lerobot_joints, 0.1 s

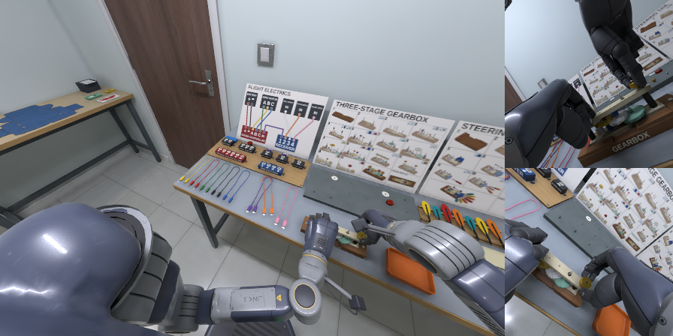R joints 59 65 -87 123 41 -83 52, 437 -168 83, 0 0 -100, 99 10 0, 17, tips 14 30 124, 24 62 126, 6 63 125, -10 43 56, -22 42 51. L joints -66 3 2 100 -81 -64 75, 435 -66 71, 77 -2 -63, -63 1 -77, 0, tips 21 -44 80, 17 -47 124, 6 -43 74, -10 -40 66, -22 -38 60. Torso joints 509. Base. Camera 104 34 573, 64 31 -70, 43 -90 0
{"right_j1.pos": 59.3, "right_j2.pos": 65.3, "right_j3.pos": -87.0, "right_j4.pos": 123.4, "right_j5.pos": 40.8, "right_j6.pos": -83.2, "right_j7.pos": 52.4, "right_grip.pos": 18, "right_thumb_x.pos": 14.2, "right_thumb_y.pos": 30.1, "right_thumb_z.pos": 124.0, "right_index_x.pos": 23.9, "right_index_y.pos": 62.2, "right_index_z.pos": 125.6, "right_middle_x.pos": 6.5, "right_middle_y.pos": 62.6, "right_middle_z.pos": 125.0, "right_ring_x.pos": -10.1, "right_ring_y.pos": 42.6, "right_ring_z.pos": 55.9, "right_little_x.pos": -21.7, "right_little_y.pos": 41.7, "right_little_z.pos": 50.8, "left_j1.pos": -66.2, "left_j2.pos": 2.8, "left_j3.pos": 2.1, "left_j4.pos": 100.2, "left_j5.pos": -81.0, "left_j6.pos": -64.0, "left_j7.pos": 74.7, "left_grip.pos": 0, "left_thumb_x.pos": 20.7, "left_thumb_y.pos": -43.7, "left_thumb_z.pos": 80.3, "left_index_x.pos": 17.3, "left_index_y.pos": -47.0, "left_index_z.pos": 124.0, "left_middle_x.pos": 6.3, "left_middle_y.pos": -43.1, "left_middle_z.pos": 74.2, "left_ring_x.pos": -9.9, "left_ring_y.pos": -40.4, "left_ring_z.pos": 66.2, "left_little_x.pos": -22.3, "left_little_y.pos": -38.3, "left_little_z.pos": 60.1, "t1.pos": 508.7, "forward.pos": 0.0, "left.pos": 0.0, "turn_left.pos": 0.0}

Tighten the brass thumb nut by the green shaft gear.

{"right_j1.pos": 51.4, "right_j2.pos": 64.1, "right_j3.pos": -86.2, "right_j4.pos": 122.9, "right_j5.pos": 33.2, "right_j6.pos": -96.7, "right_j7.pos": 71.1, "right_grip.pos": 3, "right_thumb_x.pos": 16.2, "right_thumb_y.pos": 41.7, "right_thumb_z.pos": 121.1, "right_index_x.pos": 22.8, "right_index_y.pos": 56.5, "right_index_z.pos": 124.1, "right_middle_x.pos": 6.2, "right_middle_y.pos": 57.5, "right_middle_z.pos": 123.1, "right_ring_x.pos": -10.4, "right_ring_y.pos": 42.0, "right_ring_z.pos": 56.3, "right_little_x.pos": -21.3, "right_little_y.pos": 41.8, "right_little_z.pos": 51.0, "left_j1.pos": -66.1, "left_j2.pos": 2.6, "left_j3.pos": 2.2, "left_j4.pos": 99.4, "left_j5.pos": -80.8, "left_j6.pos": -64.0, "left_j7.pos": 75.1, "left_grip.pos": 0, "left_thumb_x.pos": 21.4, "left_thumb_y.pos": -44.4, "left_thumb_z.pos": 80.9, "left_index_x.pos": 19.5, "left_index_y.pos": -35.6, "left_index_z.pos": 118.8, "left_middle_x.pos": 6.1, "left_middle_y.pos": -42.8, "left_middle_z.pos": 74.8, "left_ring_x.pos": -9.9, "left_ring_y.pos": -40.6, "left_ring_z.pos": 66.1, "left_little_x.pos": -22.4, "left_little_y.pos": -38.6, "left_little_z.pos": 60.6, "t1.pos": 508.6, "forward.pos": 0.0, "left.pos": -0.1, "turn_left.pos": 0.0}
